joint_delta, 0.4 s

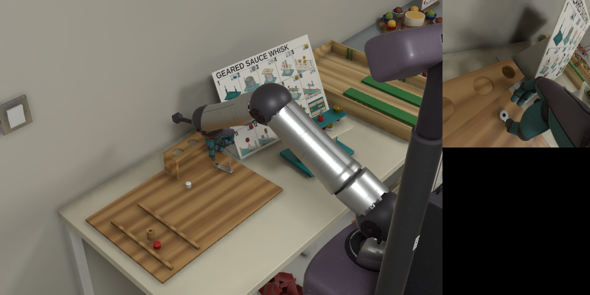R joints -7 61 -15 67 -32 42 89, 706 -109 73, 0 0 -100, 41 -91 0, 33, tips 15 23 124, 24 71 125, 6 71 125, -10 40 66, -21 39 59. Torso joints 719. Base. Camera -365 906 1248, 57 -55 -62, -70 -71 -1

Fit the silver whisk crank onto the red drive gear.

R497545492489501475521501t500498501i499500500m500501500r500500501l500500501 B500500500
